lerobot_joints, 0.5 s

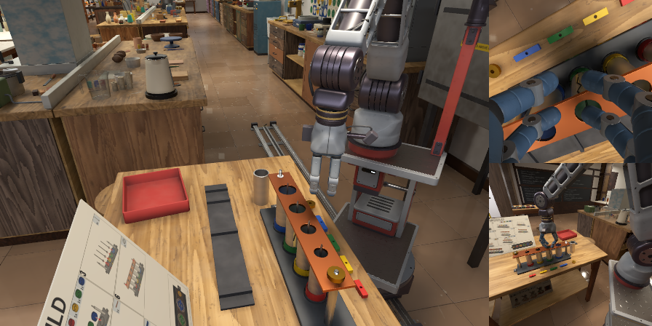R joints -2 20 111 0 50 -18, 758 14 185, 0 0 -100, 94 34 0, 19, tips 18 -18 146, 18 18 146, -18 18 146, -18 -17 146. Torso joints 445. Base. Camera 1343 219 572, -71 -51 -48, -57 82 -2
{"j1.pos": -1.7, "j2.pos": 19.9, "j3.pos": 110.7, "j4.pos": 0.0, "j5.pos": 49.6, "j6.pos": -18.0, "grip.pos": 15, "thumb_x.pos": 18.4, "thumb_y.pos": -17.8, "thumb_z.pos": 146.4, "index_x.pos": 18.4, "index_y.pos": 17.5, "index_z.pos": 146.4, "middle_x.pos": -18.4, "middle_y.pos": 17.8, "middle_z.pos": 146.4, "ring_x.pos": -18.4, "ring_y.pos": -17.5, "ring_z.pos": 146.4, "t1.pos": 445.1, "forward.pos": 0.0, "left.pos": 0.0, "turn_left.pos": 0.0}

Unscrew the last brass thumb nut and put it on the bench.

{"j1.pos": -6.6, "j2.pos": 30.2, "j3.pos": 91.2, "j4.pos": 0.1, "j5.pos": 58.5, "j6.pos": 49.4, "grip.pos": 16, "thumb_x.pos": 18.4, "thumb_y.pos": -17.8, "thumb_z.pos": 146.4, "index_x.pos": 18.4, "index_y.pos": 17.8, "index_z.pos": 146.5, "middle_x.pos": -18.4, "middle_y.pos": 18.1, "middle_z.pos": 146.5, "ring_x.pos": -18.4, "ring_y.pos": -17.8, "ring_z.pos": 146.5, "t1.pos": 445.1, "forward.pos": -0.1, "left.pos": -0.1, "turn_left.pos": 0.0}
